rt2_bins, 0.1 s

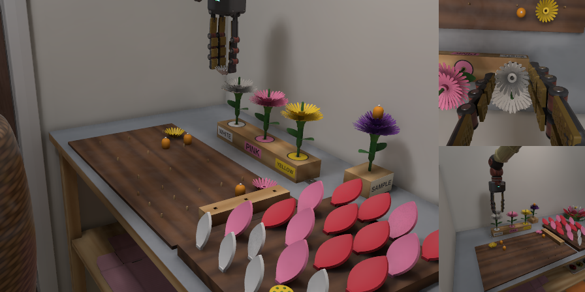R 802 -4 215, 0 0 -100, 27 96 0, 45. Camera -208 -734 489, 75 55 -37, 60 -80 3

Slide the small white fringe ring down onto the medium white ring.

0 138 125 127 128 128 128 173
